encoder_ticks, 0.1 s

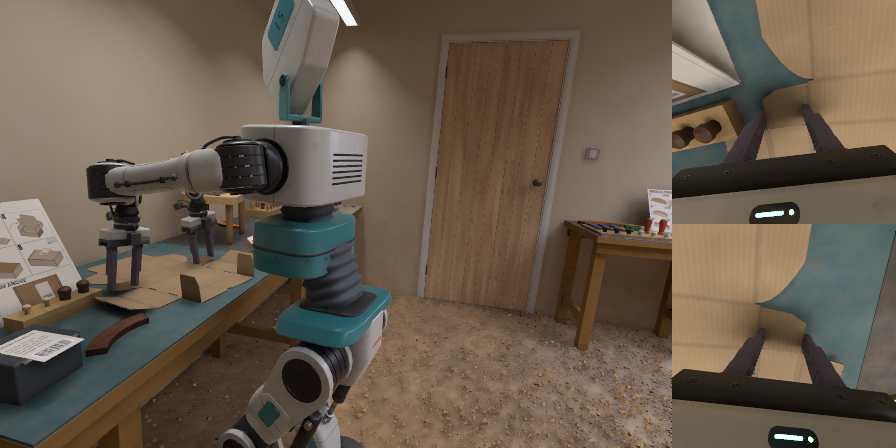R joints 78 16 -92 54 78 -83 38, 590 -170 21, 1 -12 -99, 4 -99 12, 62. L joints 81 15 -97 57 83 -82 47, 575 152 21, -1 13 -99, 5 -99 -13, 61. Torso joints 312. Base. Camera -419 777 434, 43 -88 -20, -89 -45 5
2938,2232,1005,2666,2934,1098,2475,62,2966,2221,944,2698,2987,1109,2577,61,312,0,0,2048

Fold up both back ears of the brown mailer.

2955,2161,974,2629,2902,1052,2512,60,2979,2143,919,2641,2967,1058,2596,60,312,0,0,2048
